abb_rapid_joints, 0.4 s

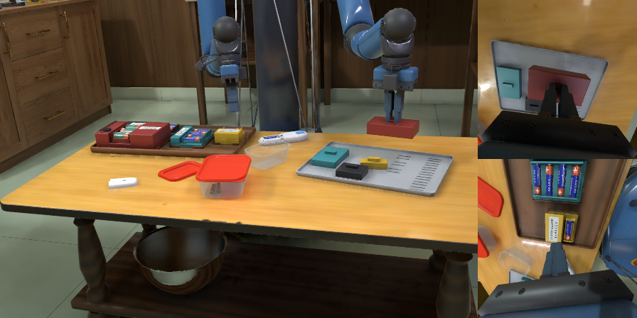R joints -12 -5 129 0 -112 -78, 409 -146 105, 21 4 -98, -98 0 -21, 0. L joints 5 35 76 0 -111 -34, 624 261 120, -1 0 -100, 50 87 -1, 11. Torso joints 327. Base. Camera 1871 -58 505, -93 -5 -36, -3 100 -6
T_ROB_R: MoveAbsJ [-12.2,-4.9,129.1,-0.3,-112.0,-78.0], vmax, fine, tool0;
T_ROB_R: g_MoveTo 0.0;
T_ROB_L: MoveAbsJ [4.9,34.7,76.3,0.3,-111.3,-34.5], vmax, fine, tool0;
T_ROB_L: g_MoveTo 10.9;
Set_torso [326.9];
Set_base [0.0,0.0,0.0];

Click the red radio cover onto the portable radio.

T_ROB_R: MoveAbsJ [-12.0,-5.0,129.1,-0.2,-111.9,-78.1], vmax, fine, tool0;
T_ROB_L: MoveAbsJ [4.8,34.7,76.4,0.2,-111.4,-34.4], vmax, fine, tool0;
T_ROB_L: g_MoveTo 0.1;
Set_base [-1.6,-1.5,-2.6];
